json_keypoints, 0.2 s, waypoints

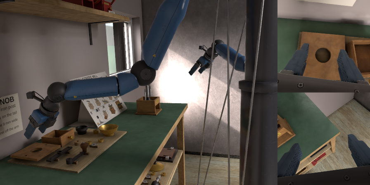R 623 -149 1041, 64 30 -71, 43 -91 0, 94. L 228 798 910, 46 48 -74, 73 -69 0, 59. Base. Camera -799 655 1219, 94 -27 -18, -29 -96 -6
{"right": {"points": [545.9, -184.8, 1125.7, 598.4, -97.1, 1040.9, 646.9, -200.3, 1040.8]}, "left": {"points": [173.0, 739.4, 999.0, 257.2, 770.2, 909.9, 199.6, 824.8, 909.7]}, "base": [0.0, 0.0, 0.000]}

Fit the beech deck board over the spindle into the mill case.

{"right": {"points": [545.6, -184.5, 1125.3, 598.1, -96.8, 1040.4, 646.6, -200.0, 1040.4]}, "left": {"points": [161.0, 761.4, 979.3, 242.0, 798.6, 889.7, 180.3, 848.5, 889.9]}, "base": [0.0, -0.1, 0.000]}
